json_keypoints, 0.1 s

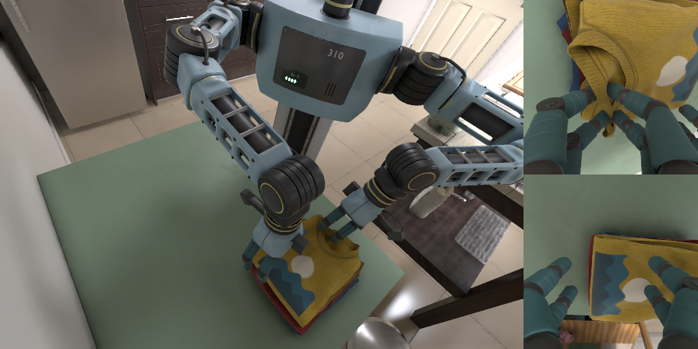R 512 69 114, -3 7 -100, -92 39 5, 81, tips 18 -49 132, 19 48 132, -19 48 131, -19 -48 131. L 397 173 93, 23 -29 -93, 82 -46 34, 0, tips 18 2 130, 19 -12 130, -19 -7 132, -19 9 133. Base. Camera 739 58 596, -64 -13 -76, -36 92 14
{"right": {"points": [514.8, 60.9, 233.3, 558.3, 49.2, 111.1, 465.1, 88.4, 116.1], "thumb": [18.3, -49.5, 131.6], "index": [18.6, 47.9, 131.7], "middle": [-18.6, 47.6, 131.3], "ring": [-18.6, -47.8, 131.4]}, "left": {"points": [369.2, 208.1, 204.7, 404.9, 168.7, 96.7, 388.5, 177.9, 89.8], "thumb": [18.3, 1.6, 130.1], "index": [18.6, -12.4, 130.3], "middle": [-18.6, -6.7, 132.4], "ring": [-18.6, 8.8, 132.6]}, "base": [0.0, 0.0, 0.000]}

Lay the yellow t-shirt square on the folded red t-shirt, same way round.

{"right": {"points": [516.2, 66.3, 233.2, 563.8, 58.2, 111.1, 461.0, 86.2, 115.7], "thumb": [18.3, -51.5, 131.4], "index": [18.6, 51.5, 131.3], "middle": [-18.6, 51.2, 130.9], "ring": [-18.6, -51.3, 131.1]}, "left": {"points": [365.9, 207.9, 204.4, 401.4, 170.0, 95.8, 384.9, 179.1, 89.1], "thumb": [18.5, -21.0, 114.6], "index": [18.6, 22.3, 107.6], "middle": [-18.6, 33.4, 101.6], "ring": [-18.6, -32.0, 101.6]}, "base": [0.1, 0.1, 0.000]}
